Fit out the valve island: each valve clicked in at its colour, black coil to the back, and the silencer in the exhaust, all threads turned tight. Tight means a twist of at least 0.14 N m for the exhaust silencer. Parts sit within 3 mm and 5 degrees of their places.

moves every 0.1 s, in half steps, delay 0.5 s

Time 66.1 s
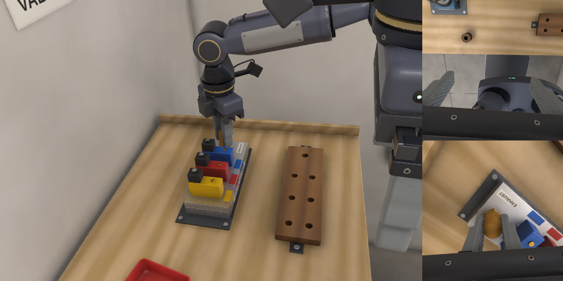C536 R494619413500600500541500409024e568545394 L529553304500600500534500594110e584515251

R504498499500502500521
hold
hold
hold
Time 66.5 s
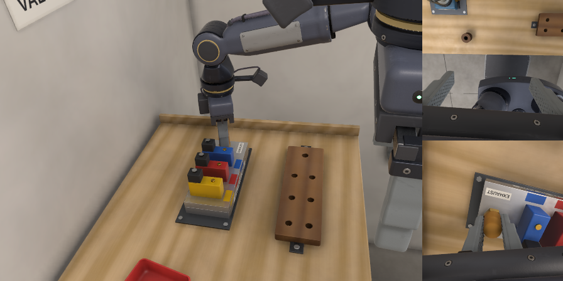C536 R494619413500600500505500400023e568545391 L529553304500600500534500594110e584515251

hold
hold
R502496500
R502484500
R502466500
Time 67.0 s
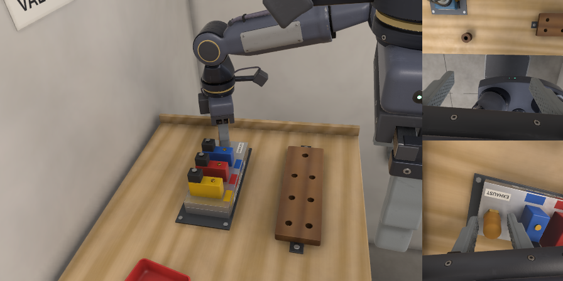C536 R494619413500600500504500400044e568544391 L529553304500600500534500594110e584515251

R502450500
R504438499
R514430497
R523426494
R533440492
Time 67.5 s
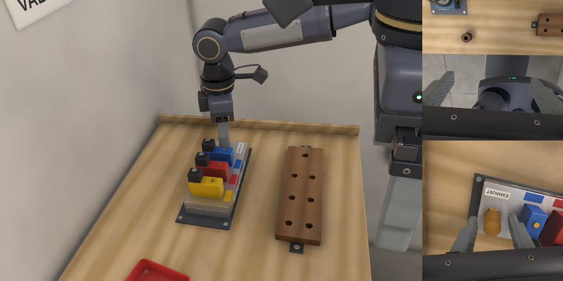C536 R494616413500600500504500400044e568544391 L529553304500600500534500594110e584515251

R538454489
R535470490
R529480493
R522488497
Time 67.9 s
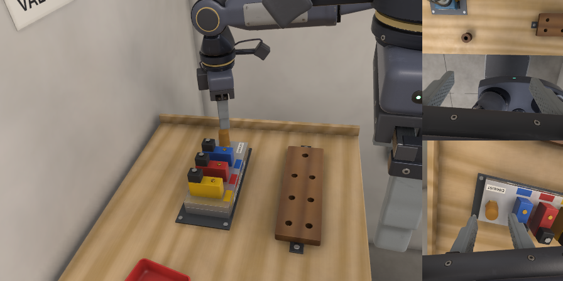C536 R496603412500600500504500400044e570541390 L529553304500600500534500594110e584515251

R512492497
R505496497
hold
hold
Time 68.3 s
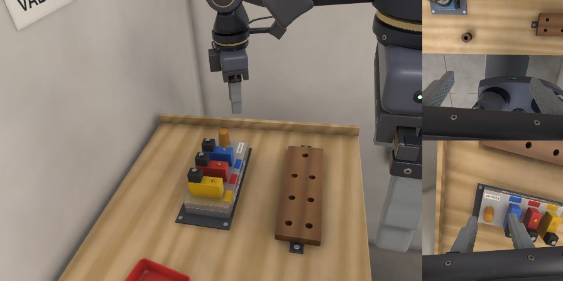C536 R503594410500600500504500400044e578533389 L529553304500600500534500594110e584515251

hold
hold
hold
hold
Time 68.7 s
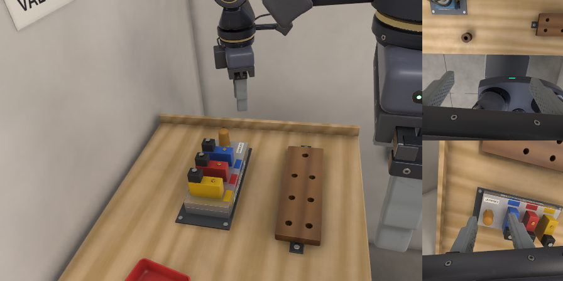C536 R505593410500600500504500400044e580531389 L529553304500600500534500594110e584515251

hold
hold
hold
hold
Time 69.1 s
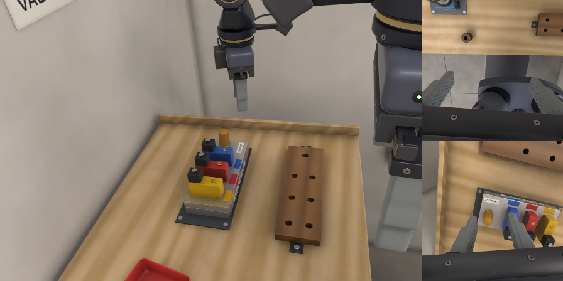C536 R505593410500600500504500400044e580531389 L529553304500600500534500594110e584515251

hold
hold
hold
hold
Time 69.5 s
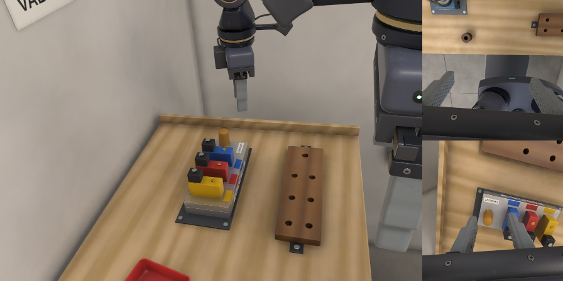C536 R505593410500600500504500400044e580531389 L529553304500600500534500594110e584515251

done
